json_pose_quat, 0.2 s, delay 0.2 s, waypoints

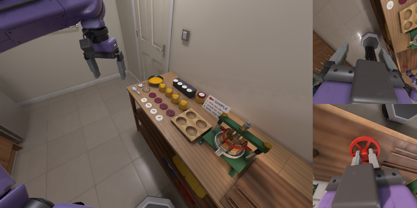R -13 -556 56, 0 0 -100, 37 93 0, 25. L 493 227 483, 0 0 -100, 0 -100 0, 94. Base. Camera 130 7 710, 70 8 -71, 11 -99 0
{"right": {"position": [-0.013, -0.556, 0.056], "rotation": [0.000, 0.186, 0.982, -0.002], "gripper": 0.025}, "left": {"position": [0.493, 0.227, 0.483], "rotation": [0.001, -1.000, 0.000, -0.001], "gripper": 0.094}, "base": [0.000, 0.000, 0.000]}

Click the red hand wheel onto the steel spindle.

{"right": {"position": [0.093, -0.571, 0.131], "rotation": [0.003, -0.067, 0.998, -0.003], "gripper": 0.015}, "left": {"position": [0.493, 0.228, 0.482], "rotation": [0.000, -1.000, 0.000, 0.000]}, "base": [0.000, 0.000, 0.001]}
